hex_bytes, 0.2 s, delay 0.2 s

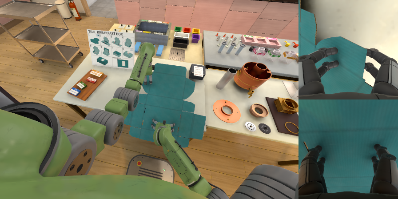R 95 766 275, 12 83 54, -98 0 22, 126, tips 18 -74 146, 18 73 147, -18 73 147, -18 -74 147. L -15 644 578, -1 100 4, -13 -4 99, 46, tips 18 32 131, 18 -31 130, -18 -31 130, -18 31 130. Base. Camera 1554, 0 85 53, 100 0 0

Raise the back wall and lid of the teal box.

7DC80280E8029CF7F000080080080080080C7FE80080080080080080083B7B47EB7917E98C5A0E800800800800800800800800800800800800800800800
